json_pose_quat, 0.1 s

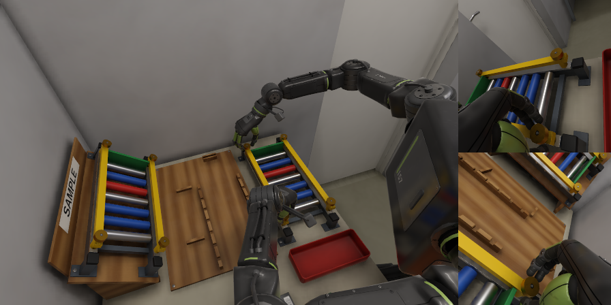R 531 -296 96, 0 0 -100, 79 61 0, 28, tips 15 25 125, 24 68 125, 6 68 125, -10 40 64, -21 39 58. L 341 -20 94, 0 0 -100, 28 96 0, 28, tips 15 -25 124, 24 -68 126, 6 -68 126, -10 -40 62, -22 -39 56. Base. Camera 329 420 782, 26 -67 -70, -95 -31 -6
{"right": {"position": [0.531, -0.296, 0.096], "rotation": [0.000, 0.439, 0.899, -0.001], "gripper": 0.028, "thumb": [0.015, 0.025, 0.125], "index": [0.024, 0.068, 0.125], "middle": [0.006, 0.068, 0.125], "ring": [-0.010, 0.040, 0.064], "little": [-0.021, 0.039, 0.058]}, "left": {"position": [0.341, -0.020, 0.094], "rotation": [0.001, 0.140, 0.990, 0.001], "gripper": 0.028, "thumb": [0.015, -0.025, 0.124], "index": [0.024, -0.068, 0.126], "middle": [0.006, -0.068, 0.126], "ring": [-0.010, -0.040, 0.062], "little": [-0.022, -0.039, 0.056]}, "base": [0.000, 0.000, 0.000]}

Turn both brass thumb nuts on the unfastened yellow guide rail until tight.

{"right": {"rotation": [0.000, 0.322, 0.947, 0.000], "index": [0.023, 0.069, 0.125], "ring": [-0.010, 0.040, 0.066], "little": [-0.021, 0.039, 0.059]}, "left": {"position": [0.340, -0.019, 0.094], "rotation": [0.000, 0.006, 1.000, 0.002], "index": [0.024, -0.068, 0.125], "ring": [-0.010, -0.040, 0.063], "little": [-0.021, -0.040, 0.058]}}
